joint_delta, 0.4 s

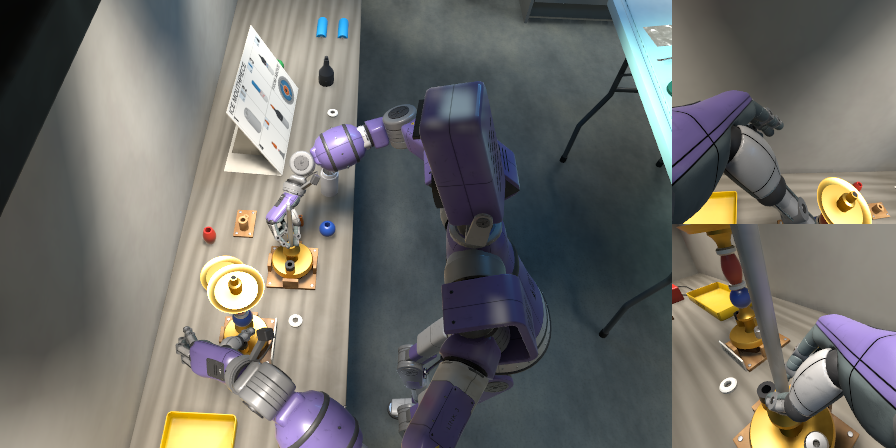R joints 54 61 -59 85 125 -48 -25, 442 -212 133, -31 57 -76, 87 49 2, 3, tips 19 31 124, 18 53 122, 6 45 63, -10 43 56. L joints 79 66 -37 101 97 -63 51, 518 231 474, 7 -76 -64, -100 -9 0, 96, tips 15 12 123, 21 -106 124, 4 -106 125, -13 -107 122. Torso joints 510. Base. Camera 291 733 1522, 2 -59 -81, -100 -5 2

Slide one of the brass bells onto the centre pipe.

R501503504503503497501515t498488500i498517503m500499505r500499505 B500500500
